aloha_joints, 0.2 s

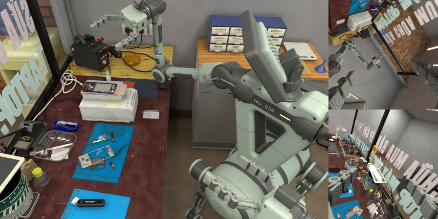R joints 12 64 65 122 -96 90 -6, 413 -490 495, 98 8 -18, 12 -97 23, 110. L joints 51 39 -13 111 125 -71 128, 471 67 429, -3 -100 -6, 93 -5 37, 116. Torso joints 254. Camera 790 231 910, -49 -55 -68, -75 66 0
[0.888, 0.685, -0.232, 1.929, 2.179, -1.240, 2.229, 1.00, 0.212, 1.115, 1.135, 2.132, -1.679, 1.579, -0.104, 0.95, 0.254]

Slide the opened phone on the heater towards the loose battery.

[0.834, 0.623, -0.289, 2.023, 2.063, -1.155, 2.136, 1.00, 0.171, 1.104, 1.163, 2.146, -1.751, 1.665, -0.028, 0.93, 0.254]
